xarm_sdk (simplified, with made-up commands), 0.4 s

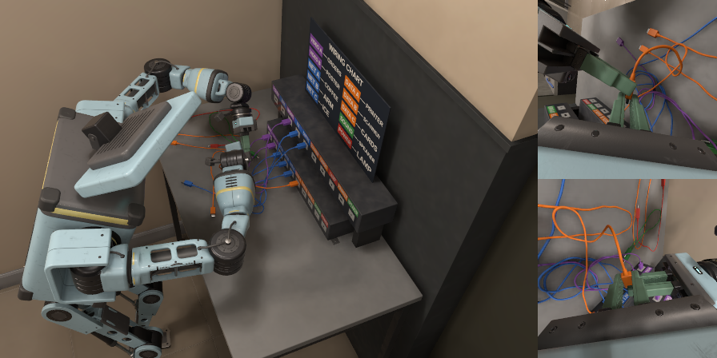R 464 238 151, 15 74 -66, -19 68 71, 16. L 486 255 151, 5 -71 -70, -18 69 -70, 10. Base. Camera 388 -999 1388, 9 67 -74, 99 -13 1
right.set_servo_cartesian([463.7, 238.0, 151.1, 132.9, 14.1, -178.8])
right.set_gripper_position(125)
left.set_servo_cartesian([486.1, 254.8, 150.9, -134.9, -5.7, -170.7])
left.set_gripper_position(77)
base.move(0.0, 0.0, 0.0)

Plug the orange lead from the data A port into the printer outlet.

right.set_servo_cartesian([464.0, 237.4, 150.6, 133.0, 14.1, -178.8])
right.set_gripper_position(1)
left.set_servo_cartesian([486.4, 255.7, 150.7, -135.0, -5.7, -171.2])
left.set_gripper_position(178)
base.move(0.1, -0.1, 0.0)
